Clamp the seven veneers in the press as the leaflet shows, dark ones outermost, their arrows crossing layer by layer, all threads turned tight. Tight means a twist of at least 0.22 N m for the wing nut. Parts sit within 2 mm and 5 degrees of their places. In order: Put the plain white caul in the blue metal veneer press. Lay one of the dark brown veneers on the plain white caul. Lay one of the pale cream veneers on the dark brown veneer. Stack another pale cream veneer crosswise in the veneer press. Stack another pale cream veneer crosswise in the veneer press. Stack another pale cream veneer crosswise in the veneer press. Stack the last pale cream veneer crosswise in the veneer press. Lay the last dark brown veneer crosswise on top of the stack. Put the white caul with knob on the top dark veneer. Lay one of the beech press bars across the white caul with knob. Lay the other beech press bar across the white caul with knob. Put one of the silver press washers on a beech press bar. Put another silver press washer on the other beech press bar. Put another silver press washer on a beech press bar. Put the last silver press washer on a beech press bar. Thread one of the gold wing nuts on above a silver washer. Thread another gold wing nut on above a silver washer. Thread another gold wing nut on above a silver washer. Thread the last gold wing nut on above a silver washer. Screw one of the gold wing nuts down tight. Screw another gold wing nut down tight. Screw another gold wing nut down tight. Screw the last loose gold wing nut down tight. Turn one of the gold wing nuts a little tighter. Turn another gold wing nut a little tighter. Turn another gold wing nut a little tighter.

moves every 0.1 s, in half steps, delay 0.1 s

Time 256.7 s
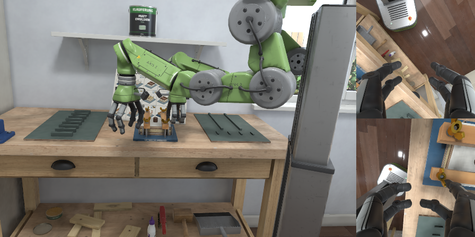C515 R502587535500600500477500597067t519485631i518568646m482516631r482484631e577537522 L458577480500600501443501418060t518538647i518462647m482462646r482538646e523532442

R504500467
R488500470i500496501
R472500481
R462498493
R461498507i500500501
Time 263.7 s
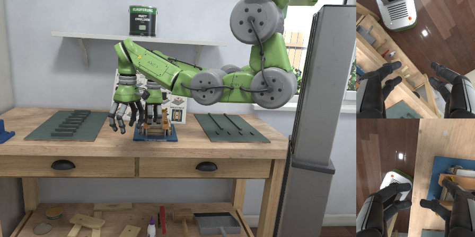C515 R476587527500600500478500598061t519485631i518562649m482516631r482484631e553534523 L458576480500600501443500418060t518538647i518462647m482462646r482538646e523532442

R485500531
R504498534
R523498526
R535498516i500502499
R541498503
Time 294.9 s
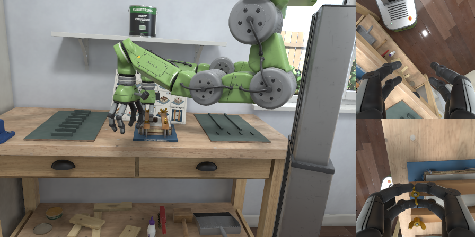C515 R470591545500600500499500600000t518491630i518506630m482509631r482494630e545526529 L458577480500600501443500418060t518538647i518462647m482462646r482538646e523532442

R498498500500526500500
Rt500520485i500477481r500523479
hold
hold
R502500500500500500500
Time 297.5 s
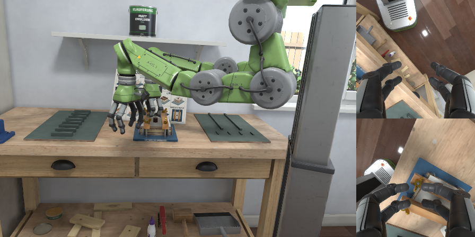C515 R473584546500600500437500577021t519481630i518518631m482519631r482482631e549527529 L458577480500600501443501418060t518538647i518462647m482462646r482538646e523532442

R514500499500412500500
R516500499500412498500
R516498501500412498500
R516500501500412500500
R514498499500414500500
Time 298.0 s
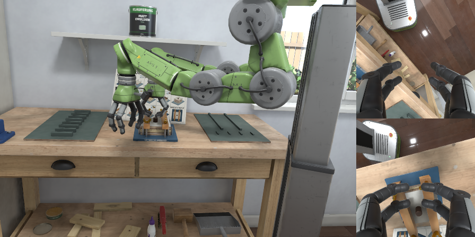C515 R477585546500600501400500504021t519481630i518518631m482519631r482482631e552530528 L458577480500600501443501418060t518538647i518462647m482462646r482538646e523532442

R514498499500414500500
R514500501500412500500
R516500501502412498500
R514498499502412498500
R514500499500412500500
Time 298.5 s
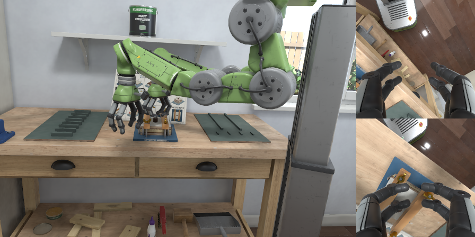C515 R481585546500600501430500429021t519481630i518518631m482519631r482482631e555535528 L458577480500600501443501418060t518538647i518462647m482462646r482538646e523532442

R514500501500412500500
R516500501500414498500
R516498499500414498500
R516498499500412500500
R514498501502412500500
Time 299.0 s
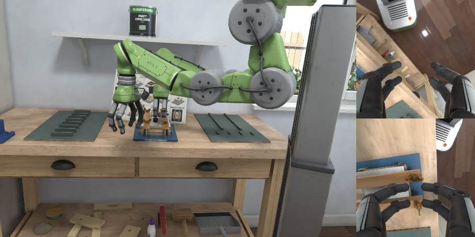C515 R484585546500600500506500400021t519481630i518518631m482519631r482482631e557539528 L458577480500600501443501418060t518538647i518462647m482462646r482538646e523532442

R514500499502412500500
R514500499500412500500
R514500499500412500500
R514498501500414500500e506506499
R514500501500418498500e508496499
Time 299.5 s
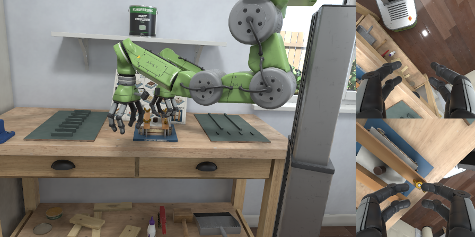C515 R488585547499600500584501445021t519481630i518518631m482519631r482482631e560544527 L458577480500600501443501418060t518538647i518462647m482462646r482538646e523532442

R514502499502424498500e506502499
R510506500502442500500e506510499
R508508501500462500500
R504506499500482500500
hold
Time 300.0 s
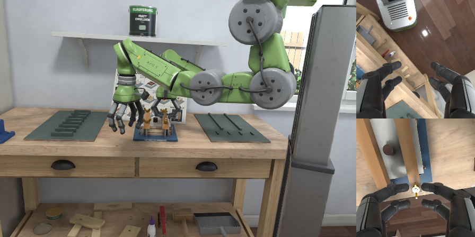C515 R491586547500600501600500496021t519481630i518518631m482519631r482482631e562545527 L458577480500600501443501418060t518538647i518462647m482462646r482538646e523532442

hold
hold
R504498499
hold
hold
R502500500t500501500r500501500
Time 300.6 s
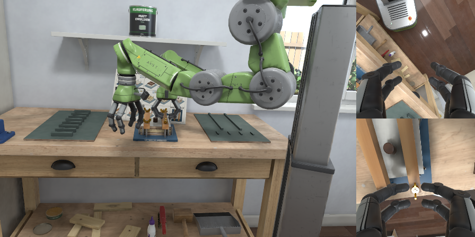C515 R491586547500600501600500497021t519481630i518518631m482519631r482482631e562545527 L458577480500600501443500418060t518538647i518462647m482462646r482538646e523532442

R502508498498500500500t500505500i500495500m500495500r500505500
R502516498t500505500
R502520500500502500500t500504500i500495500m500495500r500505500
R502518500t500503500i500495500m500495500r500505500
R502510498i500495500m500495500r500505500
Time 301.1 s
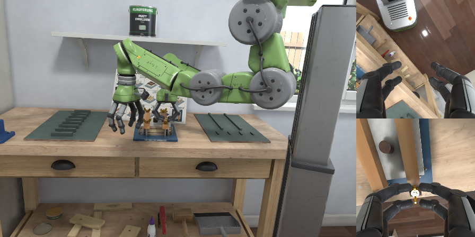C515 R491590547500600500600500496011t519486630i518513631m482514631r482487631e562547527 L458577480500600501443500418060t518538647i518462647m482462646r482538646e523532442

R502502498500502502500t500503500i500495500m500495500r500505500
R502498500500518502500t500503500i500495500m500495500r500505500
R502498500500536500500t500504500i500495500m500495500r500505500
R502500500500562500500t500500499i500499499m500499499r500501499
R502500500498584500500t500507495i500489493m500488492r500511492
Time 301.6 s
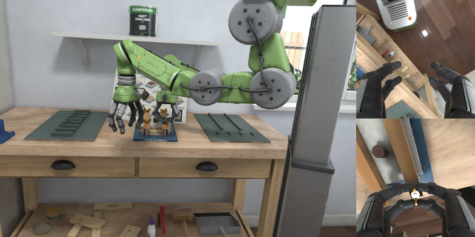C515 R490591547500600500597500476001t519490631i518507631m482509632r482492632e563547527 L458577480500600501443501418060t518538647i518462647m482462646r482538646e523532442

R502500500498592500500t500514489i500480483m500478482r500521483
R502498500500592500500t500518486i500475478m500472476r500527477
R502498500500592500500
R502498500500594500500m500473477
R502498500500594500500
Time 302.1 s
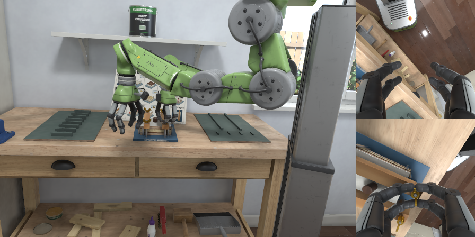C515 R491591547500600500536500407000t519491629i518506630m482508630r482493630e564541526 L458577480500600501443501418060t518538647i518462647m482462646r482538646e523532442

R502498500500594500500
R502498500500594500500
R502498502500594500500
R502498502500594500500
R504498501500594500500
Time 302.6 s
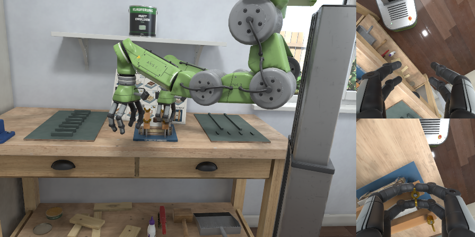C515 R490591547500600500450500413000t519491629i518506630m482508630r482493630e564537526 L458577480500600501443501418060t518538647i518462647m482462646r482538646e523532442

R504498501500594500500
R504498501500592500500
R504498501500584500500
R504498499500574500500
R504498499500560500500
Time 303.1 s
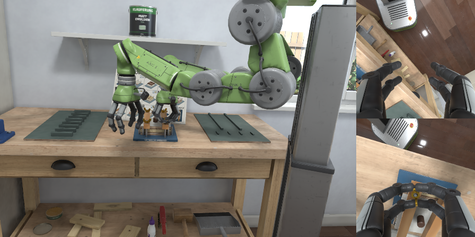C515 R490591547500600500405500469000t519491629i518506630m482509630r482494630e565535526 L458577480500600501443501418060t518538647i518462647m482462646r482538646e523532442

R504498499500546500500
R504498501500528500500
Rt499518487i500477480m500470476r500523479e489548504
hold
hold
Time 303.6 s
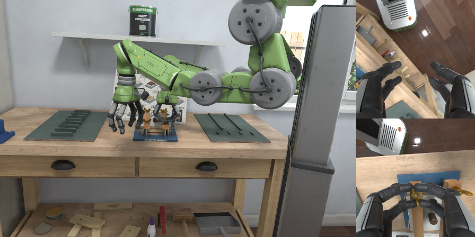C515 R490591547500600500400500495000t518489630i518504629m482512631r482496630e565535526 L458577480500600501443501418060t518538647i518462647m482462646r482538646e523532442

Rt500515491i500482486m500475483r500518486
R502498500500506500500t500505497i500493496m500490496r500507496
Rt500499500i500501500m500499500r500499500
R502494502498502500500m500501500
R503474508498492500500t501499500i500503500r500498500
R501456518500478500500t501499499i500503500m500501499r500497500
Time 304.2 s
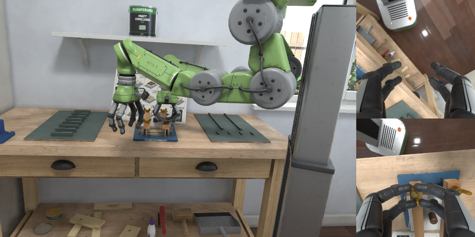C515 R490591547500600500400500496002t517487631i518505630m482514632r482495630e565535526 L458577480500600501443501418060t518538647i518462647m482462646r482538646e523532442

R499466539500452500500t501495499i500508500m500503499r500492500
R498488557500428500500t500494500i500511500m500505499r500488500
R498498565502416500500t500496501i500510501m500504500
R496500566502414500500r500493501
R496500566500412500500m500501500
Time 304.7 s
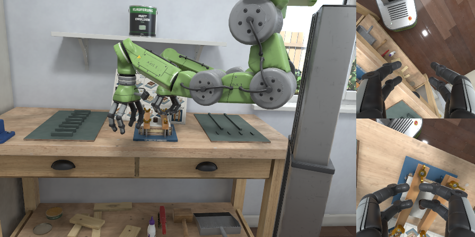C515 R489585561500600500420499441019t518481630i518516630m482518631r482484630e558537531 L458577480500600501443500418060t518538647i518462647m482462646r482538646e523532442

R496498566502412500500
R498498565502412502500r500499500
R498498565502414502500
R498498565502414502500
R495498564502412502500
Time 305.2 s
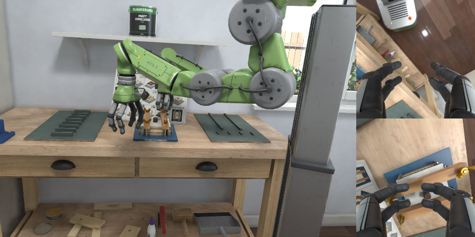C515 R488585578500600499482499402021t518481631i518518630m482519631r482482631e552539539 L458577480500600501443500418060t518538647i518462647m482462646r482538646e523532442

R495498562502416502500
R498498557502424500500
R500504543502442500500
R499510527502462502500
R500508510502482502500
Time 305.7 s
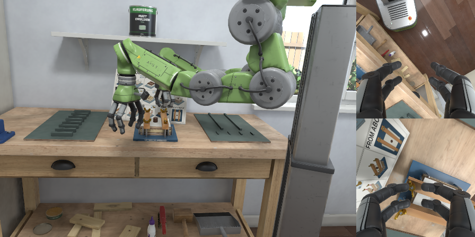C515 R486586595501600499554499416021t518481631i518518630m482519631r482481631e545541549 L458577480500600501443500418060t518538647i518462647m482462646r482538646e523532442

hold
hold
hold
R502498498
hold
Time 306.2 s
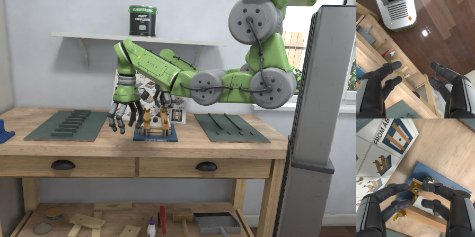C515 R486587595500600500558500419021t518481631i518518630m482519631r482481631e545542549 L458577480500600501443500418060t518538647i518462647m482462646r482538646e523532442

hold
R502506498500496500500t500506500i500495500m500495500r500505500
R501514496
R501516496500498500500i500495500m500495500r500505500
R502516498t500503500i500495500m500495500r500505500
R502510500t500503500i500495500m500495500r500505500
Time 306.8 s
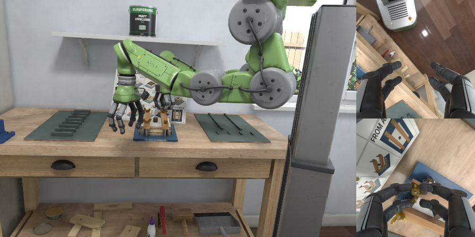C515 R486590595500600500560500420011t518487631i518513631m482514631r482486631e546544549 L458577480500600501443500418060t518538647i518462647m482462646r482538646e523532442

R502502500500502502500t500503500i500495500m500495500r500505500
R502498498500516502500t500504500i500495500m500495500r500505500
R502498498500536500500t500504500i500499500m500495500r500505500
R502498498500560500500t500500499m500499499r500502499
R502500498500578500500t500507494i500489493m500487491r500510493
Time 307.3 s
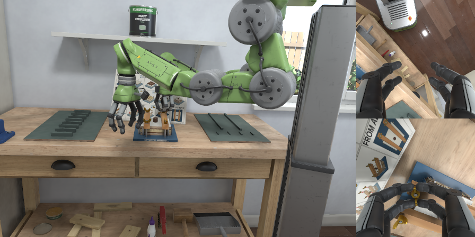C515 R486591595500600500543500410002t518490632i518508631m482510632r482493631e546543548 L458577480500600501443500418060t518538647i518462647m482462646r482538646e523532442

R502500498500584500500t500514488i500479484m500477482r500520484
R500498498500584500500t500519485i500474478m500471475r500525478
R500496498500586500500i500475479
R500496500500586500500
R502496500500586500500m500472477
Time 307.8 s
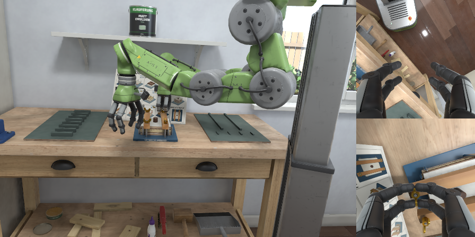C515 R486591595500600500473500404000t518491630i518506629m482509630r482493630e547540548 L458577480500600501443500418060t518538647i518462647m482462646r482538646e523532442

R502496500500580500500
R502496500500550500500m500472476
hold
hold
hold
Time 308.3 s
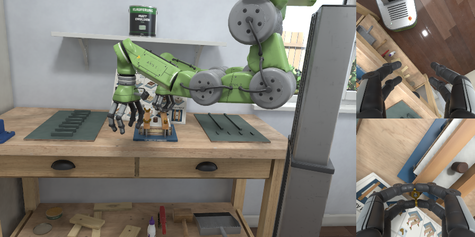C515 R486591595500600499427500431000t518492630i518506629m482509630r482493630e547537548 L458577480500600501443500418060t518538647i518462647m482462646r482538646e523532442

R502496500502512500500
R502496500502524500500
R502496500500532500500
R502496500500538500500
R502496500500540500500
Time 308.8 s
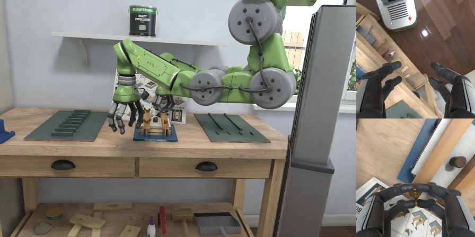C515 R486591595500600500415500447000t518492630i518506629m482509630r482493630e547536548 L458577480500600501443500418060t518538647i518462647m482462646r482538646e523532442

R502496500500542500500
R502496500500542500500
R502496500500542500500
R502496500500542500500
R502496500502542500500i500478480m500469475r500522481
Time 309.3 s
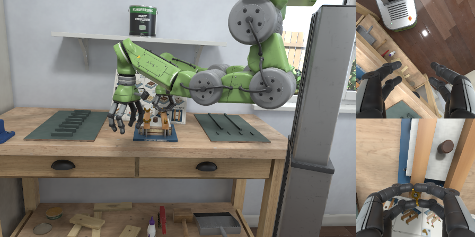C515 R486591595500600499402500481000t518488631i518504629m482512631r482496629e547534548 L458577480500600501443500418060t518538647i518462647m482462646r482538646e523532442

R502498498500490500500
Ri500482484
Ri500479481r500524478
hold
hold
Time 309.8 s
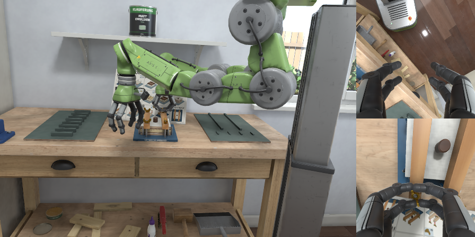C515 R486591594500600500402500480000t519490631i518502628m482512631r482495630e547534547 L458577479500600501443501418060t518538647i518462647m482462646r482538646e523532442

R503498506498506500500
R503498508498510500500
R504498509500508500500
hold
hold
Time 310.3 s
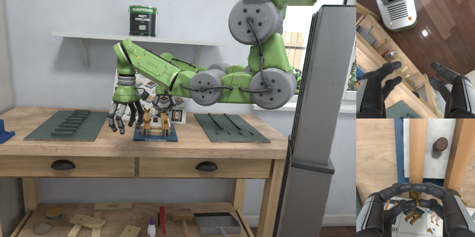C515 R486591594500600500401500486000t519490631i518502628m482512631r482496630e547534547 L458577479500600501444501417060t518538647i518462647m482462646r482538646e523532442

hold
R503500504
hold
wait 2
R503500508t499518486i500481482m500470477r500522480
R504498509498502498500t499510492i500491491m500480486r500512489
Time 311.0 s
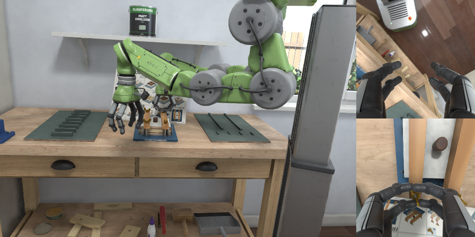C515 R486591594500600500401500486000t519490631i518502628m482512631r482496630e547534547 L458577479500600501443501418060t518538647i518462647m482462646r482538646e523532442

Rt500498499i500508500m500497496r500495498
R504496509498496500500t500492501i500516502m500506499r500486501
R504484511498484500500t500492501i500519504m500506500r500484502
R504476511498472500500t500494500i500513503m500506500r500488503
R505480505498468500500t500498499i500505501m500503500r500495501
